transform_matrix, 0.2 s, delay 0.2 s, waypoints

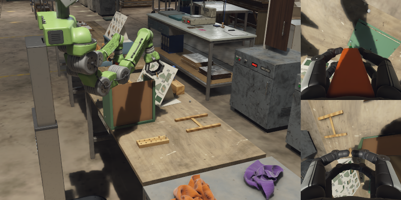R 569 103 331, 27 -1 -96, -96 11 -27, 2, tips 19 -10 130, 18 9 130, -18 5 131, -18 -6 131. L 463 561 206, 2 1 -100, -33 95 0, 35, tips 20 24 145, 18 -27 146, -18 -25 146, -18 26 146. Base. Camera -167 -1741 988, 33 86 -39, 94 -35 0
right matrix: -0.111 -0.956 0.270 0.569 -0.994 0.113 -0.010 0.103 -0.021 -0.269 -0.963 0.331; gripper: 0.002; thumb: 0.019 -0.010 0.130; index: 0.018 0.009 0.130; middle: -0.018 0.005 0.131; ring: -0.018 -0.006 0.131
left matrix: -0.945 -0.326 0.022 0.463 -0.326 0.945 0.012 0.561 -0.025 0.004 -1.000 0.206; gripper: 0.035; thumb: 0.020 0.024 0.145; index: 0.018 -0.027 0.146; middle: -0.018 -0.025 0.146; ring: -0.018 0.026 0.146
base: 0.000 0.000 0.000

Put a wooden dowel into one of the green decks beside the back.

right matrix: 0.019 -0.998 0.053 0.563 -1.000 -0.019 0.002 0.173 -0.001 -0.054 -0.999 0.325; gripper: 0.000; thumb: 0.019 -0.001 0.125; index: 0.017 -0.006 0.120; middle: -0.018 -0.010 0.121; ring: -0.018 0.009 0.121
left matrix: -0.943 -0.333 0.014 0.463 -0.333 0.943 0.002 0.561 -0.013 -0.003 -1.000 0.207; gripper: 0.020; thumb: 0.019 -0.006 0.130; index: 0.017 0.018 0.123; middle: -0.018 0.018 0.123; ring: -0.018 -0.018 0.123
base: 0.000 0.000 0.001
